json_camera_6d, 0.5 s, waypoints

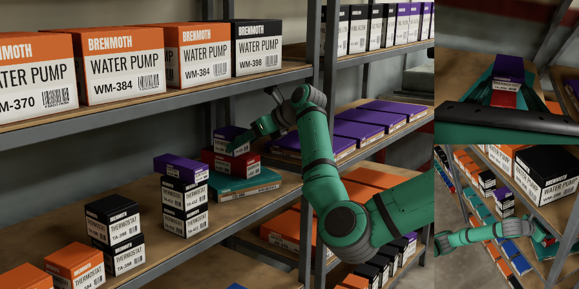R 69 -2 1391, -60 40 69, 66 -23 71, 78. Camera 534, -2 -96 -29
{"arm": {"position": [0.069, -0.002, 1.391], "rotation": [-0.445, -0.887, 0.126, 0.662, -0.231, 0.713], "gripper": 0.078}}

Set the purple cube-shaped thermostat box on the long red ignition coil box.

{"arm": {"position": [0.069, -0.001, 1.391], "rotation": [-0.447, -0.885, 0.126, 0.661, -0.233, 0.713], "gripper": 0.096}}
